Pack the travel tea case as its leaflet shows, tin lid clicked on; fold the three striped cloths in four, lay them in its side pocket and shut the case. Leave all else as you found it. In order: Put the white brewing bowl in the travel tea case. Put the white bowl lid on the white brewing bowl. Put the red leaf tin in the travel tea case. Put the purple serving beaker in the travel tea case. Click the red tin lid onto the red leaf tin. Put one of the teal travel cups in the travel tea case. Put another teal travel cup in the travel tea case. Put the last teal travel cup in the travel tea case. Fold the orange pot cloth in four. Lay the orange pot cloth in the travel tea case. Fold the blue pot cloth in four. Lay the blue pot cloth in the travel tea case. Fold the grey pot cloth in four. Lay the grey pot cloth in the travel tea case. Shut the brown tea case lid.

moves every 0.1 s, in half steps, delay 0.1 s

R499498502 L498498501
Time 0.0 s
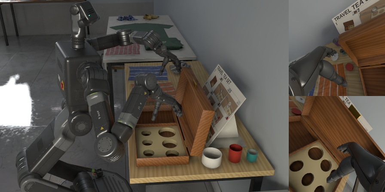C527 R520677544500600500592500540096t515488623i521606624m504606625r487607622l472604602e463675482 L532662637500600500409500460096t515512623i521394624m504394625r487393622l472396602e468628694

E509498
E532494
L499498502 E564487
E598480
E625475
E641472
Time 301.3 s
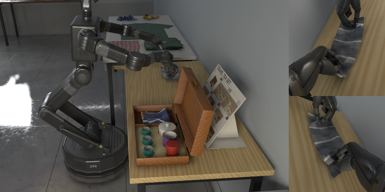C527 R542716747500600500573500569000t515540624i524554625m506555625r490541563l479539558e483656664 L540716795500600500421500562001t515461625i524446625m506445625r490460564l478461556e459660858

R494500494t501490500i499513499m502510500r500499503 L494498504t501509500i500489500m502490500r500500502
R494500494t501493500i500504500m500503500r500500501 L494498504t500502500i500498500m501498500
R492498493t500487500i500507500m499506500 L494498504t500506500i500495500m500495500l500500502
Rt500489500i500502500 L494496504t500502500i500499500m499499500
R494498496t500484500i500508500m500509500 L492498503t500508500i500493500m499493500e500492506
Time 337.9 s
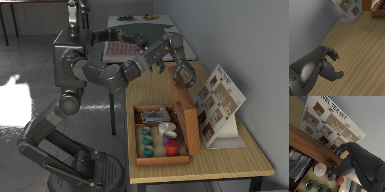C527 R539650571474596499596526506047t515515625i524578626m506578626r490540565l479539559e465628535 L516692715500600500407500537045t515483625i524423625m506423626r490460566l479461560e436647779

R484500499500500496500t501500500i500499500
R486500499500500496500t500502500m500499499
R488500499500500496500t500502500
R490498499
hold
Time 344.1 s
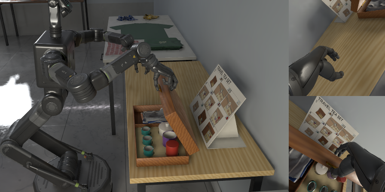C527 R521654570503600500600497506049t515515625i524579626m506578625r490540566l479539559e433633527 L491692714500600500407500537045t515483625i524423625m506423626r490460566l479461560e411647777

R520496503 B489500500
R520498501 B489500500
R520498501 B490500500
R518496501t499501500 B490500500
R518498501t499500500 B490500500
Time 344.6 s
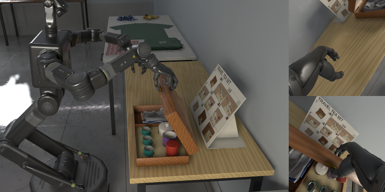C527 R521654570503600500600497506047t515516624i524579626m506578625r490540566l479539559e431632530 L486692713500600500407500537045t515483625i524423625m506423626r490460566l479461560e406647777

R518496501 B491500500
R516496501 B492500500
R516498501t500500501 B492500500
R516498501 B492500500
R514496501 B492500500
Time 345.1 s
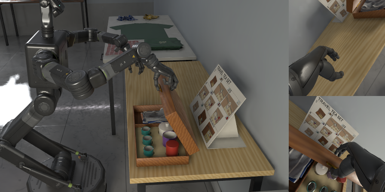C527 R521654570503600500600497506049t515515624i524579626m506578625r490540566l479539559e430632533 L481692713500600500407500537045t515483625i524423625m506423626r490460566l479461560e401647777

R512496501t500501500 B493500500
R510498501 B494500500
R510498501 B495500500
R510498501 B495500500
R508498500 B495500500
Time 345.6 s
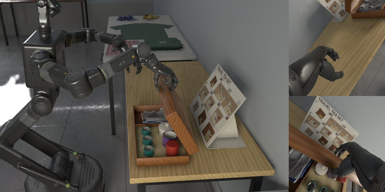C527 R521654570503600500600497506049t515515625i524579626m506578625r490540566l479539559e429632535 L478692713500600500407500537045t515483625i524423625m506423626r490460566l479461560e398647776

R506496500 B496500500
R504496500 B497500500
Rt500501499 B498500500
R502498502 B498500500
hold
